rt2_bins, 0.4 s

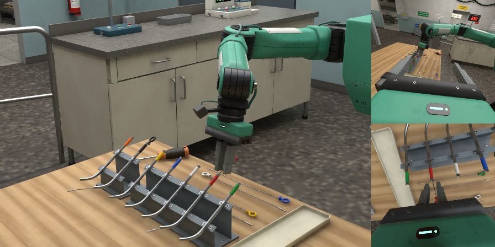R 760 -32 957, 18 1 -98, 9 -100 0, 18. L 602 292 1123, 21 -98 -7, -98 -20 -3, 110. Camera 1505 825 1492, -56 -75 -35, -80 60 -2

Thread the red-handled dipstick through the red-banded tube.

0 110 124 134 135 76 134 172 128 128 128 128 128 128 0
